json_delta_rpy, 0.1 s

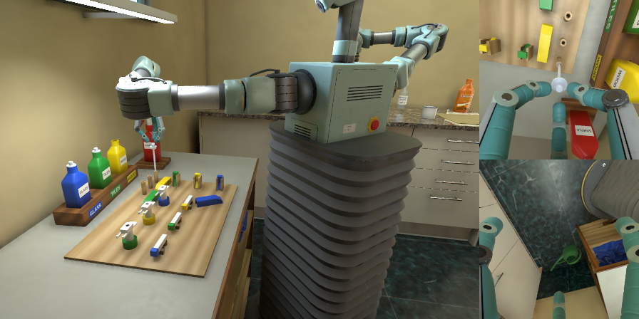R 306 -388 312, 0 0 -100, 0 100 0, 142, tips 0 -82 147, 71 41 147, -71 41 147. L 443 468 188, 0 0 -100, 0 100 0, 24, tips 0 20 146, 17 -10 147, -17 -10 147. Base. Camera -569 703 494, 80 -48 -36, -51 -86 2

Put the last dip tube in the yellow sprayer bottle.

{"left": {"position": {"x": -0.3, "y": 0.6, "z": -4.4}, "grip": 0.16}}
